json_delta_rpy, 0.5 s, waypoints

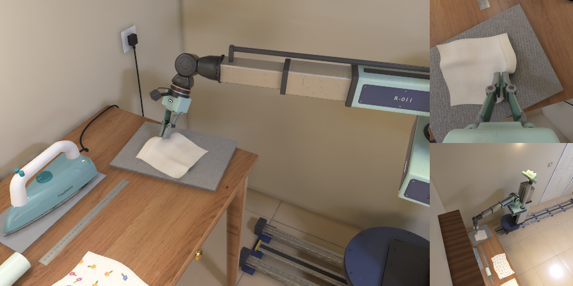R 841 301 52, 13 48 -87, 96 -26 0, 3. Base. Camera 257 1066 778, 37 -69 -63, -88 -47 0

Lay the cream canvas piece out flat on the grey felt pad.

{"arm": {"position": {"x": 8.6, "y": -22.6, "z": -23.4}, "rotation": {"roll": 0.0, "pitch": 0.0, "yaw": -0.1}, "grip": 0.45}}
